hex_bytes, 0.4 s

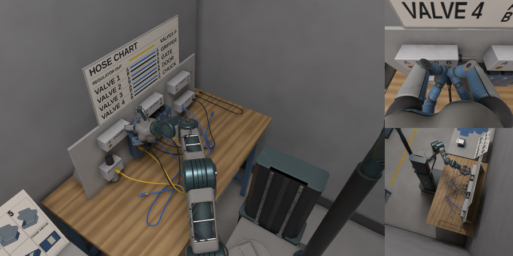R -253 866 895, -72 52 45, 69 60 40, 8, tips 0 -11 151, 5 0 149, 0 15 154, -15 0 154. Base. Camera 1146, 1 69 73, 100 -1 0

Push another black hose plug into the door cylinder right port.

7FF8037F1800800800FFF800800800800800800800800800800800800800800800
